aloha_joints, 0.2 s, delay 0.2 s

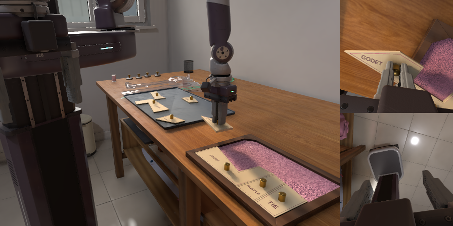R joints -4 5 28 130 0 18 4, 304 -173 276, 0 0 -100, 0 -100 0, 94. L joints 34 33 59 80 -2 7 46, 320 367 77, 0 1 -100, 98 -20 0, 14. Torso joints 851. Base. Camera 671 -324 380, -59 73 -34, 78 62 -3
[0.598, 0.584, 1.030, 1.404, -0.035, 0.119, 0.801, 0.15, -0.062, 0.083, 0.489, 2.262, -0.004, 0.307, 0.066, 1.00, 0.851, 0.000, 0.000, 0.000]

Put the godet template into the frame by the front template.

[0.314, 0.695, 0.923, 1.274, 0.012, 0.240, 1.038, 0.00, -0.061, 0.083, 0.489, 2.263, 0.000, 0.308, 0.061, 1.00, 0.851, 0.000, 0.000, 0.000]
